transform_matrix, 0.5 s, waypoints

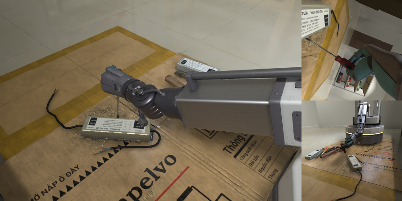R 827 65 181, 63 -70 -34, 76 64 8, 16, tips 15 32 122, 24 63 123, 6 63 123, -8 29 64, -17 31 56. Camera 325 434 655, 51 -53 -68, -72 -69 0
matrix: -0.160 0.760 0.630 0.827 0.307 0.645 -0.700 0.065 -0.938 0.082 -0.337 0.181; gripper: 0.016; thumb: 0.015 0.032 0.122; index: 0.024 0.063 0.123; middle: 0.006 0.063 0.123; ring: -0.008 0.029 0.064; little: -0.017 0.031 0.056

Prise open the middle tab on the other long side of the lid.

matrix: -0.086 0.754 0.652 0.815 0.207 0.653 -0.728 0.080 -0.975 0.072 -0.212 0.185; gripper: 0.001; thumb: 0.021 0.072 0.098; index: 0.020 0.042 0.115; middle: 0.005 0.037 0.108; ring: -0.008 0.028 0.064; little: -0.016 0.031 0.058
